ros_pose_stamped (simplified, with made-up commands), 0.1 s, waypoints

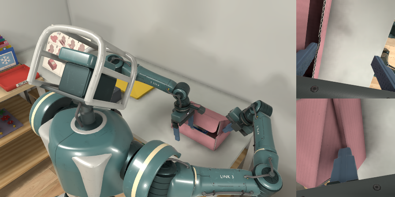R 550 -240 98, 7 55 -83, -1 -84 -55, 0. L 452 -88 78, -1 -15 -99, -100 6 0, 96. Base. Camera -295 -470 882, 63 49 -60, 60 -80 -2
right_pose: {position: {x: 0.5503, y: -0.2400, z: 0.0975}, orientation: {x: -0.957, y: 0.015, z: -0.031, w: 0.287}}
right_gripper: {position: 0.0000}
left_pose: {position: {x: 0.4515, y: -0.0882, z: 0.0782}, orientation: {x: 0.683, y: -0.726, z: 0.049, w: 0.055}}
left_gripper: {position: 0.0959}
base: {forward: 0.0000, left: 0.0000, turn_left: 0.000}

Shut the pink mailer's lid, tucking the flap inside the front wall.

right_pose: {position: {x: 0.5556, y: -0.2433, z: 0.1176}, orientation: {x: -0.957, y: 0.015, z: -0.034, w: 0.287}}
right_gripper: {position: 0.0005}
left_pose: {position: {x: 0.4501, y: -0.0882, z: 0.0775}, orientation: {x: 0.683, y: -0.726, z: 0.049, w: 0.056}}
left_gripper: {position: 0.0961}
base: {forward: 0.0002, left: 0.0001, turn_left: 0.000}
